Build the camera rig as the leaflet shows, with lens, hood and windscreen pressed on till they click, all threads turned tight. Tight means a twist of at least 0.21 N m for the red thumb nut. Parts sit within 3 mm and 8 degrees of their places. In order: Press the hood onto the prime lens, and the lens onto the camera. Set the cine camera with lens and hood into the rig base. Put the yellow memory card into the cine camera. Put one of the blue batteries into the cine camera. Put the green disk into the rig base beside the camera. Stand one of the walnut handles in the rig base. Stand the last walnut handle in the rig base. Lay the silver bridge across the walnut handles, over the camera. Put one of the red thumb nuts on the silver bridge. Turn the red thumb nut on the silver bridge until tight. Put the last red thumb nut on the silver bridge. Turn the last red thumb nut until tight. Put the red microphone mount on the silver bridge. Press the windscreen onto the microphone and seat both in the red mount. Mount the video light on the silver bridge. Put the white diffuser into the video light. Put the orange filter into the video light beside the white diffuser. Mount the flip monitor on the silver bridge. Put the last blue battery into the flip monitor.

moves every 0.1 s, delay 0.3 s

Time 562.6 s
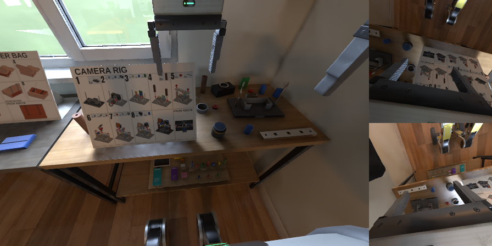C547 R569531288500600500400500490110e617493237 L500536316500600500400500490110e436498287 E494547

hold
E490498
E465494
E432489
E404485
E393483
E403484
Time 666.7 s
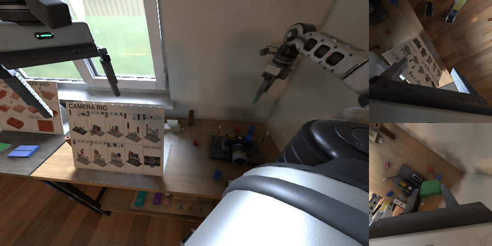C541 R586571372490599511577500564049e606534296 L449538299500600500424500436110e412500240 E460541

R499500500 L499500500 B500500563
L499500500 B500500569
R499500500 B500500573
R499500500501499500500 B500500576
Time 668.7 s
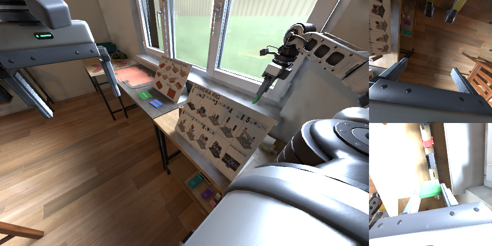C541 R586570372490599511576500565049e606534297 L449538300500600500424500436110e412500239 E460541

B555500500
B560500500
B563500500
L500500500 B564500500
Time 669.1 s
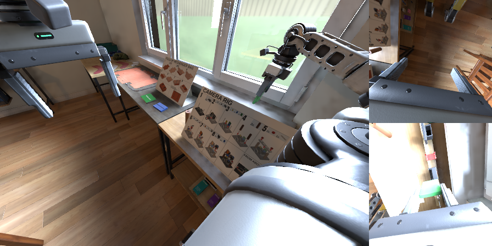C541 R586570372490599511576500565049e605534297 L449538300500600500424500436110e412500240 E460541

B562500500
B558500500
B551500500
B543500501
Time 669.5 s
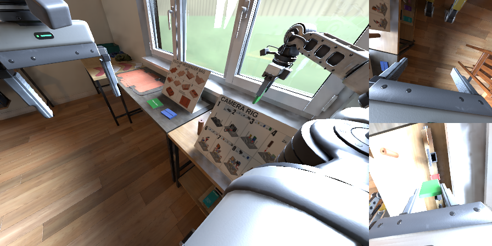C541 R586570372490599511576500565049e608534294 L449538299500600500424500435110e414500237 E460541

B533500501
B522500500
B510500499
B502500496
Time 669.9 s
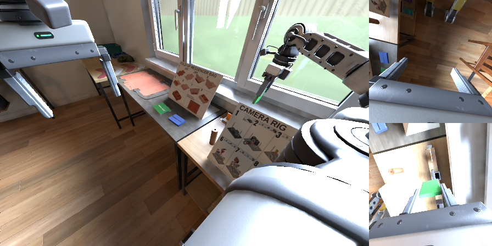C541 R586571372490599511576500565049e607534295 L449538299500600500424500436110e414500238 E460541

B499500488
B499500476
B500500465
R501500500 B501500455
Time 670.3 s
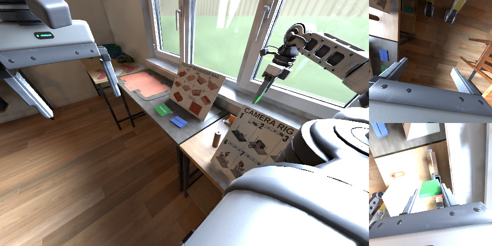C541 R586570372490599511576500565049e605534298 L449538299500600500424500436110e412500239 E460541

R502500499500501500500 L501500500 B501500446
B500500438
B500500432
B500500427
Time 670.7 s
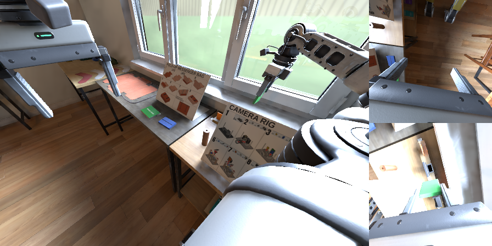C541 R587570372490599511576500565049e604534299 L449538299500600500424500436110e412500237 E460541

L500500501 B500500424
B500500423
B500500424
B500500426
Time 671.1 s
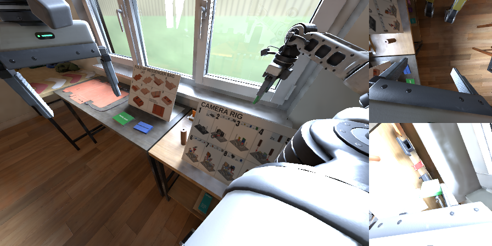C541 R587571372490599511577500564049e603534300 L449538300500600500424500436110e412500237 E460541

R500499500 B500500430
B500500436
B500500443
R499500500 B500500451
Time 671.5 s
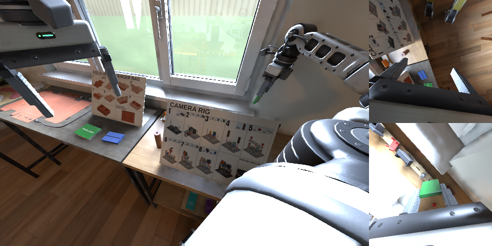C541 R587571372490599511577500564049e603534299 L449538300500600500424500436110e412500237 E460541

L499500499 B500500460
R499500500 B500500471
B500500482
hold
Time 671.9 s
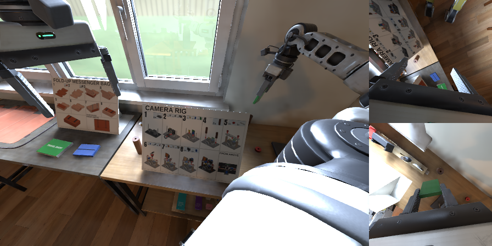C541 R587570372490599511577500564049e604534298 L449538300500600500424500436110e412500238 E460541

R498500501 L499500500
hold
hold
hold
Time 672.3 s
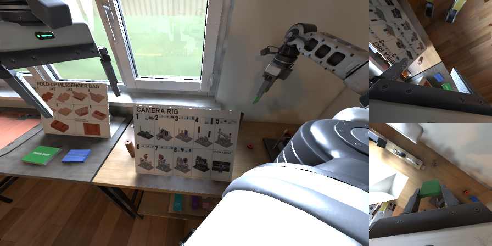C541 R586571372490599511577500564049e606534297 L449538300500600500424500436110e412500240 E460541

R511508496500502500500
R523517492499505500500
R536526487497513500500
R546532484495521500500
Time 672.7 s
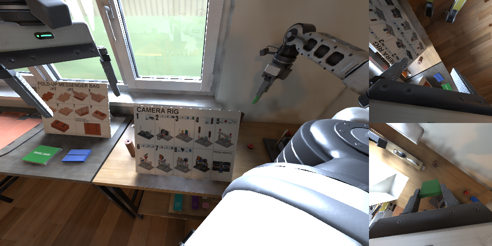C541 R586571372491599511577500564049e605534297 L449538300500600500424500436110e412500240 E460541

R550535483495526500500
R550536483495529499500e505504489
R550536482494530498500
R549536482495529497500
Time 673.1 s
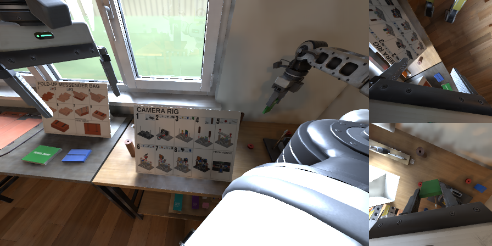C541 R604583366493599508590503544049e609533290 L449538300500600500424500436110e412500240 E460541

R549536482496526497500
R548534483497522498500
R539527487498514498500
R528519491
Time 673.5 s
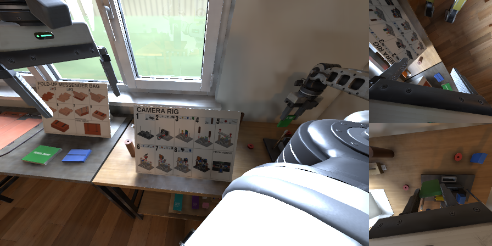C541 R626600358498600502600502500049e610534287 L449538300500600500424500436110e412500240 E460541

R514509496500501499500
R504502499
hold
hold
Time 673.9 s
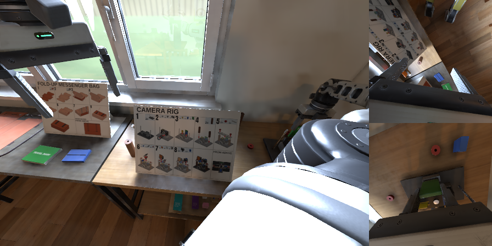C541 R640610353500600500598500483049e608537291 L449538300500600500424500436110e412500239 E460541

hold
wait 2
R499503499
R498506499499500500500e499505499
R498507499
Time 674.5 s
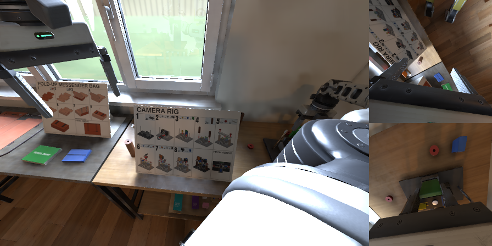C541 R641611353500600500598500482049e608537291 L449538300500600500424500436110e412500240 E460541

R499506500
R500506500
R500506500
hold
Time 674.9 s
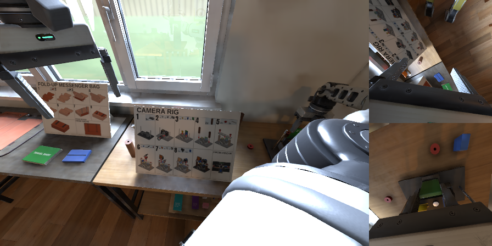C541 R641613352500600499598500482049e608539291 L449539300500600500424500436110e412500240 E460541

hold
hold
R500507500
R500514500
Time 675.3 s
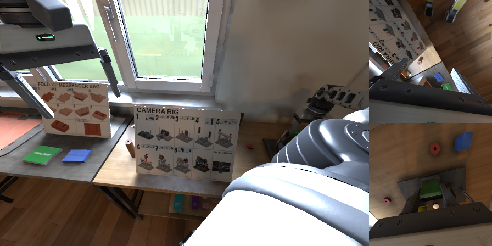C541 R641616352500600499598500482049e608540292 L449539300500600500424500436110e412500240 E460541

R500514500
R500511500
R500506500
hold
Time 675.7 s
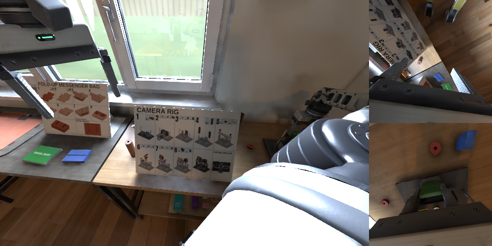C541 R641620352500600499598500482049e607541293 L449539300500600500424500436110e412500240 E460541

hold
R500502500500499500513 L491503492500496500500
L481506483500490500500
L475507478501478501500
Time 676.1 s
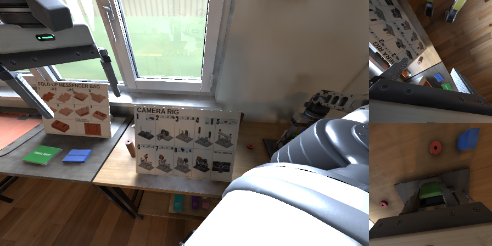C541 R641621352500600499598500482049e607542295 L449539300500600500424500436110e412500240 E460541

R500498500 L473508476501466501500
R501489500 L474507477502461500500
R500477500 L476507479502461500500
R500462500 L478506480502460500500e488495472
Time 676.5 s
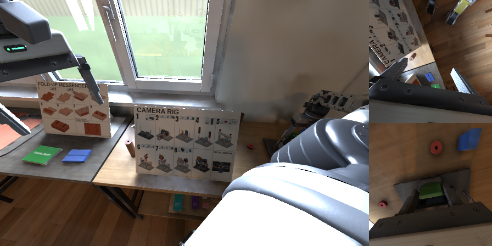C541 R641622352500600499599500483062e607542294 L440541292499600501442500419110e405501233 E460541

R500452500 L479506481502460500500e491494472
R498445500500496500500 L480506482502460500500
R494440499501492500500 L480506483502460500500
R484441498501488499500 L480505483503461499500
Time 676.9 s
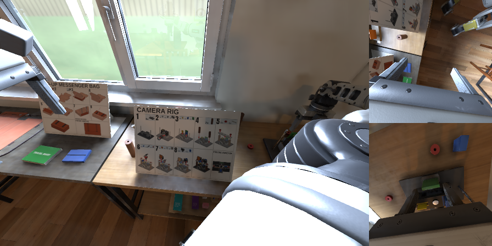C541 R641608352500600499599500483062e608538291 L430544283498600504499504400110e397499220 E460541

R474445497501484499500e505488484 L481505483503461499500
R461455497501482499500e504491482 L481506483503460499500
R451466496502482499497e504492483 L481506483503460499500
R443479495501481499500e503497485 L480506483504460499500
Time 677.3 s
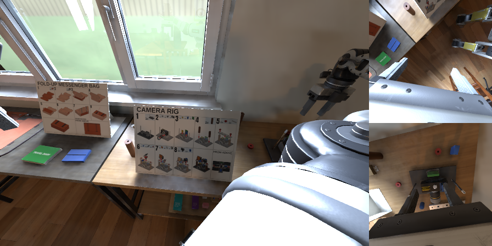C541 R636583352501600500600499497062e611530285 L421547275496600506556507417110e393499208 E460541

R439489494501480499500 L480505483504461498500
R437496494501479498500 L480506483504461498500
R436499494501478498500 L479507481504460498500e498504473
R436501494501477498500 L478506480504460498500e499505472
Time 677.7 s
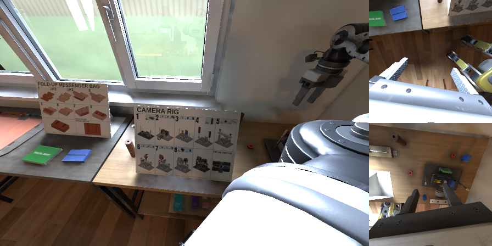C541 R614570350504600504597496525059e612527277 L412550267494599508593509465110e390499197 E460541

R436501494501476498497 L476506479504461497500e498509472
R436501494500476497500 L473508477505461497500e498513469
R436501494500476497500 L471509475505464498500e499515468
R437500494501475497500 L473508476502477498500
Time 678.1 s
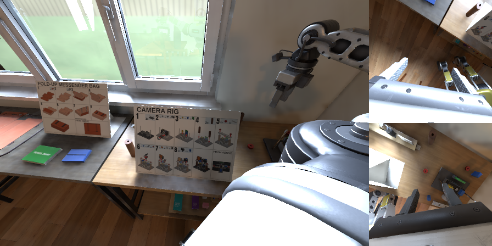C541 R587569348506600508583490556057e612526278 L403552259492599510597505525110e389501185 E460541

R438500494500475496500 L478507479500491499500
R438500494500476495500 L487504488500498500500
R438500494500476495497
R438500495500475495500 L500500500
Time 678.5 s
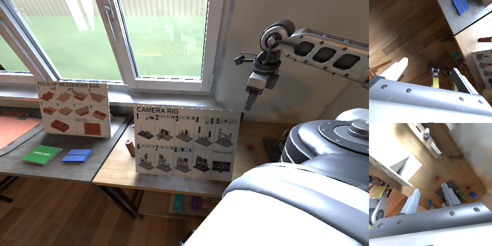C541 R559569345509599512555485582056e609528290 L391556248491599512577499564110e388508172 E460541

R438500495500475495500
R438500494499476495500e444514547
R438500494499477495500e442504539
R438500495500477494500e440494532
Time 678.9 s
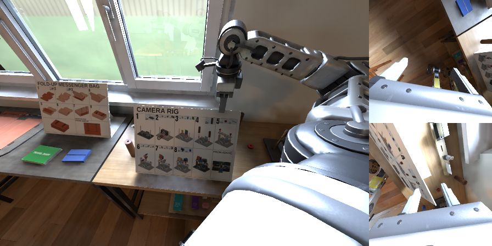C541 R531568342512598516520482596053e594534313 L389556246491599512577500564110e388510168 E460541

R438500494500477494497e439486524 Le500500500
R437500494499477494500e441479517
R437499494499478494500e441472510
R437499494498479495500e441466502
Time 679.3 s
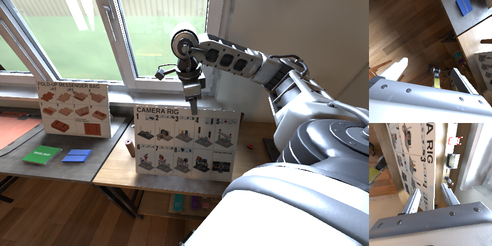C541 R504569340515597519483483597053e568537330 L389557246491599512577500564110e388511168 E460541

R438500494498480495500e440463494
R438501494499481495500e440473489
R438504494499482495500e439489486
R440513494498483495500
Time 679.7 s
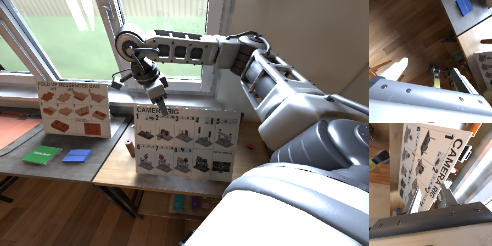C541 R476568337517596523451489586050e541525335 L389557246491599511577500564110e388510168 E460541

R443523495498484495500
R451535495498485496500
R460547496499487497500
R473556498499493499500
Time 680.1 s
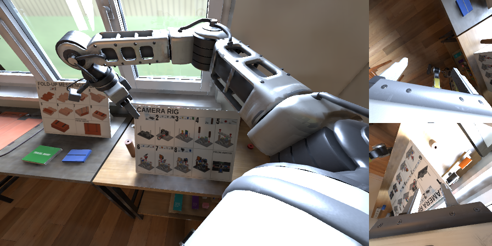C541 R453571335520595526431495573050e514518329 L389557246491599512577500564110e388510168 E460541

R485559499499497500500
R493551500
R498537500500500501500
R500519499
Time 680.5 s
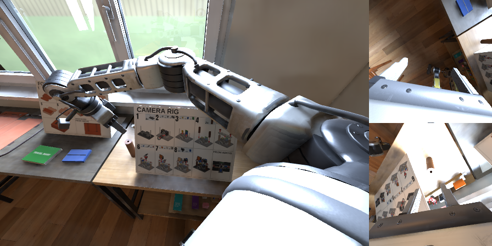C541 R435589334521594528420500559050e496529321 L389557246491599512577500564110e388510169 E460541

hold
R500501500
hold
R500501501
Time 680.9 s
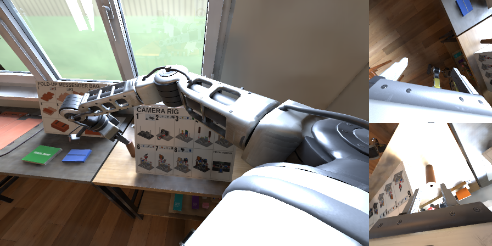C541 R433606333520594528419500559050e493538319 L389557246491599512577500564110e388510168 E460541

R501507503
R502516505
R504522507
R504525507
R504522506500501500500
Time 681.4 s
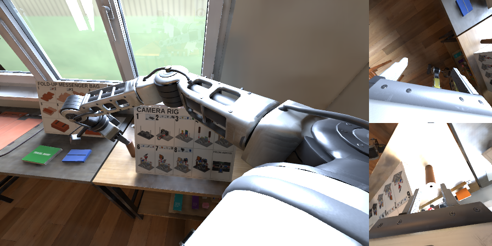C541 R433607334520594528419500559050e493539319 L389557246491599512577500564110e388510168 E460541

R504516504
R502508502
hold
R500500500
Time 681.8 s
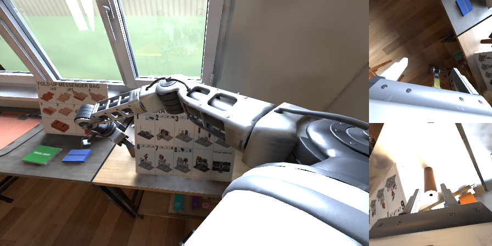C541 R435617337520594527420500559050e493544319 L389557246491599512577500564110e388510168 E460541

R500500500500500500477
hold
hold
hold
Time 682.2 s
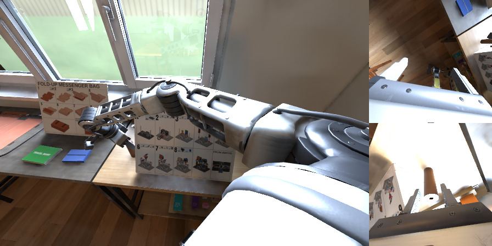C541 R436619337520594528420500559050e493545319 L389557246491599512577500564110e388510168 E460541

hold
R500500500500500500495
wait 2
R500487500
R500471500500501501500
R499454500501508504500
R500443500501516507500
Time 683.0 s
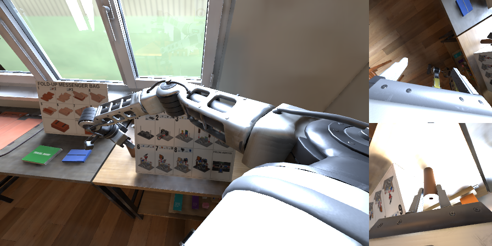C541 R436619337520594528420500559031e493545319 L389557246491599512577500564110e388510168 E460541

R500437500501524510500
R500437501502531513500
R500438504502535515500
R503441508501537515500
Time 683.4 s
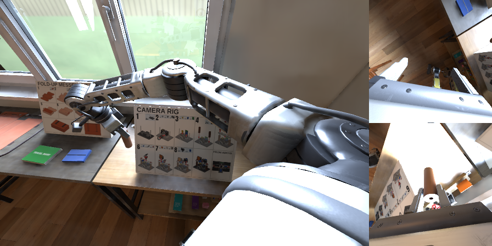C541 R436600337517595526428494569031e497535322 L389557246491599512577500564110e388510168 E460541

R508449517499538514500
R514458526499538514500
R524475535498538514500
R534490538497538513500
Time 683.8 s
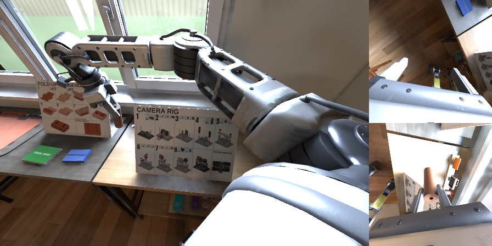C541 R436570340508598521481481596031e503522325 L389557246491599512577500564110e388510168 E460541

R546499530496537512500
R556500517496535511500
R561500505495531509500e568504509
R560500498495525507500
